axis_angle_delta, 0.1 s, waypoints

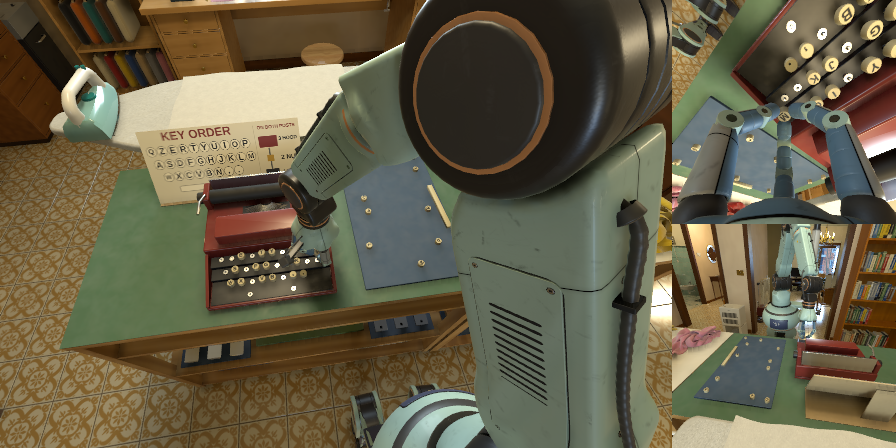R 378 196 909, 7 0 -100, 95 31 6, 13, tips 0 -14 146, 13 7 146, -12 7 147. Base. Head -8 56. Camera 43 201 1515, 55 -8 -83, -14 -99 0

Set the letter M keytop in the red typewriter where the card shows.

position: -0.1 -0.1 -0.1; rotation: 0.52 -0.20 -0.83 0.6; gripper: 0.0; thumb: 0.0 0.1 0.0; index: -0.3 -0.2 0.0; middle: 0.2 -0.2 -0.1
base: -0.1 0.0 0.0
head: 0.0 -0.1
